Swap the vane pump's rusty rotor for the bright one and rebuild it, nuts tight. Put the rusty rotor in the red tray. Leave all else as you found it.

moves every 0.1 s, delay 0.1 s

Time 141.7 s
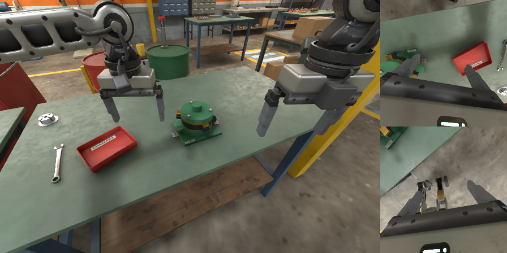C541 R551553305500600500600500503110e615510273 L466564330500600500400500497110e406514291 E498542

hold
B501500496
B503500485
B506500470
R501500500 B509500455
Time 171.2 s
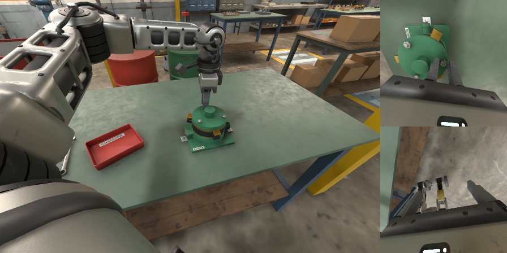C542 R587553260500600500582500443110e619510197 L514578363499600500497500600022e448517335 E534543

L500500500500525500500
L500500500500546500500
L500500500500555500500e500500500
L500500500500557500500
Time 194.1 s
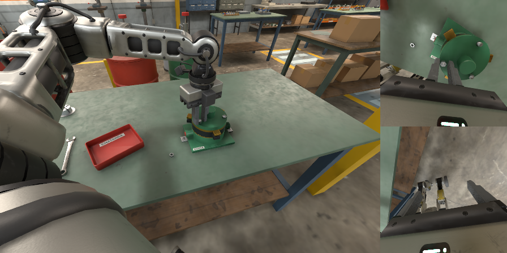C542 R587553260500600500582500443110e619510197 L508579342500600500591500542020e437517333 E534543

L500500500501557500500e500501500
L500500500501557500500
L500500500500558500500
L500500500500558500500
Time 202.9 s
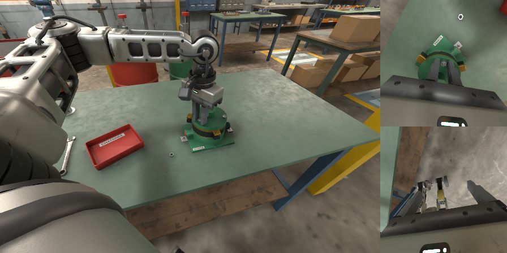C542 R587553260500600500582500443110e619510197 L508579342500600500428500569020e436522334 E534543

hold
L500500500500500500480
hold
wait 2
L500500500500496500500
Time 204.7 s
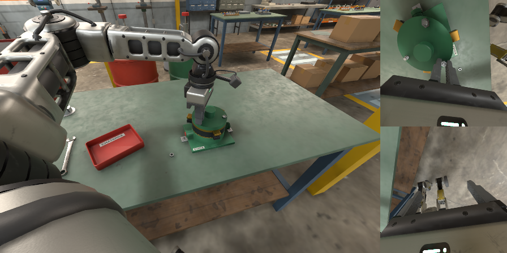C542 R587553260500600500582500443110e619510197 L508579342500600500477500403012e437520334 E534543

L501500501500443499500e499496499
L501500501500442500500
L501500501501442500500
L501500501501443500500
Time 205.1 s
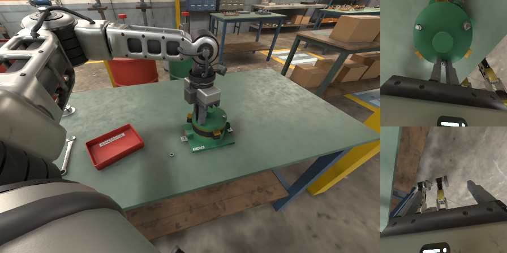C542 R587552260500600500582500443110e619510197 L508579342500600499560500420012e437518334 E534543

L501500501500443500500
L501500501500443500500e502497500
L501500501501443500500
L500500501501442500500
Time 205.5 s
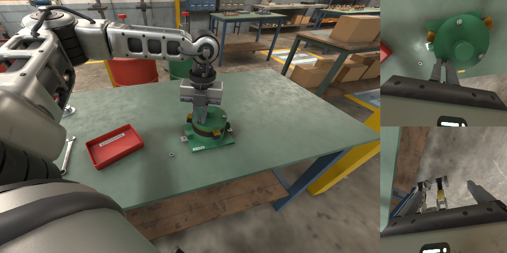C542 R587552260500600500582500443110e619510197 L508579342500600500600500494012e437518333 E534543

L500500501500442500500e499495499
L500500501500443500500
L500500501500443500500
L500500501500447500500
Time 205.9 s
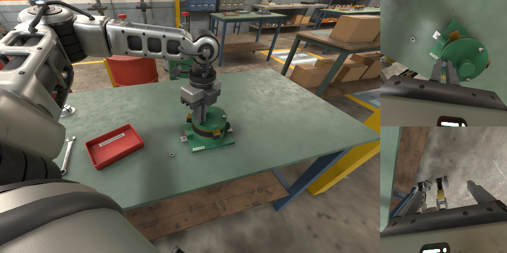C542 R587553260500600500582500443110e619510197 L508579342500600500568500573012e437516333 E534543

L500500501500467500500
L500500501500488500500
hold
hold
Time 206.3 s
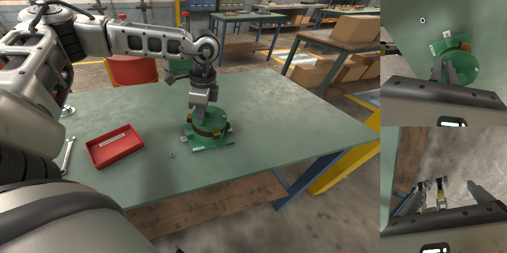C542 R587553260500600500582500443110e619510197 L508579342500600500524500597012e437516333 E534543

L499500501501500500510
L499500501501500500508
hold
hold
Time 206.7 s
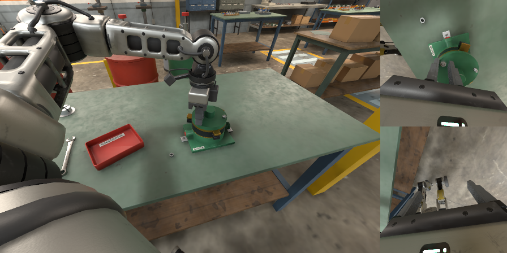C542 R587553260500600500582500443110e619510197 L508579342500600500523500597020e437516333 E534543

L501500499500505500500
L501500500500525500500
L500500500500546500500e500500500
L499500500500555500500
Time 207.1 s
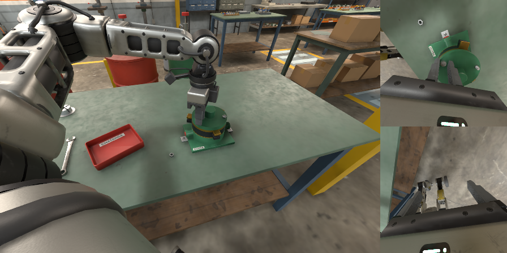C542 R587553260500600500582500443110e619510197 L508579342500600500539500592020e437517333 E534543

L500500500500557500500
L500501500500557501500
L500501500500557501500
L500500500500558500500e500500500
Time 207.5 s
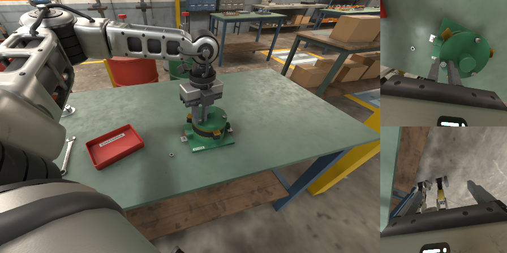C542 R587553260500600500582500443110e619510197 L508579342500600500595500532020e437518333 E534543

L500500500500557500500
L500500500500557500500
L500500500500557500500
L500500500500557500500
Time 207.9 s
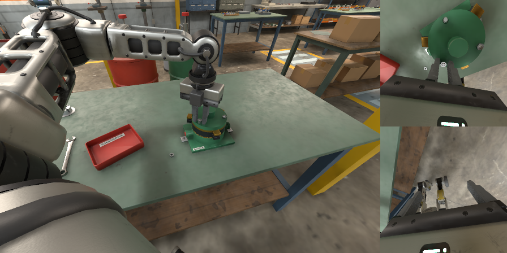C542 R587553260500600500582500443110e619510197 L508579342500600500585500448020e437519334 E534543

L500500500500558500500e501499500
L500500500500558500500
L500499500500557500500
L500500500500557500500
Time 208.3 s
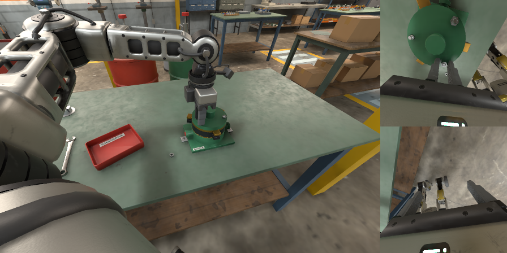C542 R587553260500600500582500443110e619510197 L508579342500600500514500401020e437519334 E534543

L500500500500557500500
L500500500500557500500e500500500
L500500500500557500500
L500500500500558500500
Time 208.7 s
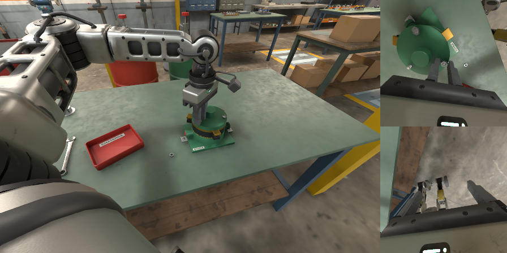C542 R587553260500600500582500443110e619510197 L508579342500600500434500425020e436521334 E534543

L500500500500558500500
L500500500500557500500e501500500
L500500500500557500500
L500500500500557500500
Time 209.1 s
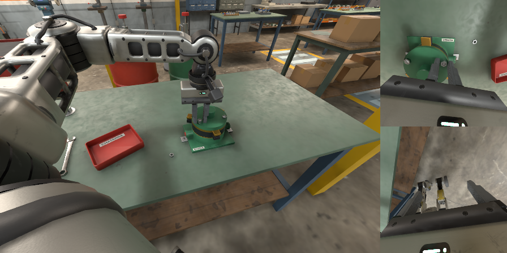C542 R587553260500600500582500443110e619510197 L508579342500600500400500503020e436521334 E534543

L500500500500553500500
L500500500501533500500
L500500500501512500500
hold
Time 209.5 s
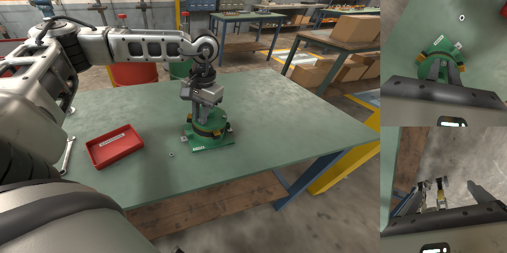C542 R587552260500600500582500443110e619510197 L508579342500600500426500568020e436522334 E534543

hold
L500500500500499500480
hold
hold
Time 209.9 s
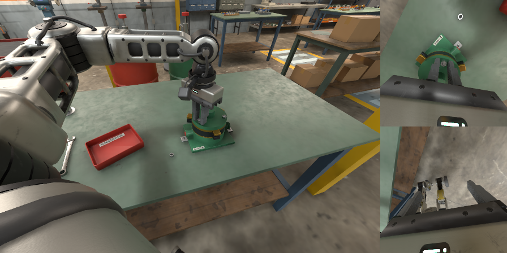C542 R587552260500600500582500443110e619510197 L508579342500600500428500569012e436522334 E534543

hold
L500500500500496500500
L500500500499477500500e502496500
L500500500499456500500
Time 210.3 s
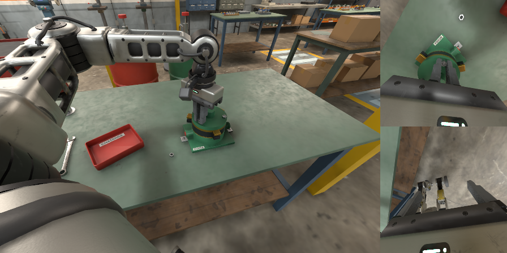C542 R587552260500600500582500443110e619510197 L508579342500600500423500563012e436522334 E534543

L500500500500447500500
L500500500500446500500
L500500500500445500500e501498500
L500500500500445500500
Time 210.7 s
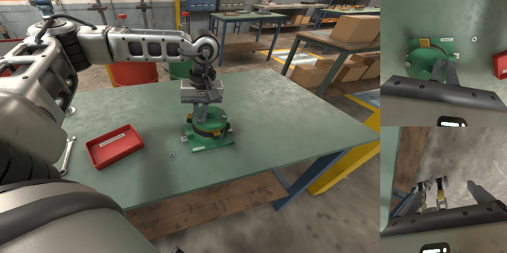C542 R587553260500600500582500443110e619510197 L508579342500600500401500489012e436522334 E534543

L500500500500445500500
L501500500500445500500e499495499
L501500500500445500500
L501500500500445500500
